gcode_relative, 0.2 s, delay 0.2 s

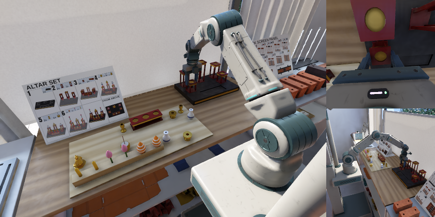R 682 -108 95, 0 0 -100, 0 -100 0, 55. Base. Camera -99 413 587, 74 -30 -60, -41 -91 -6

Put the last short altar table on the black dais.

G91 G1 X0.2 Y0.1 Z4.2 A0.0 B0.0 C0.0 S70.2
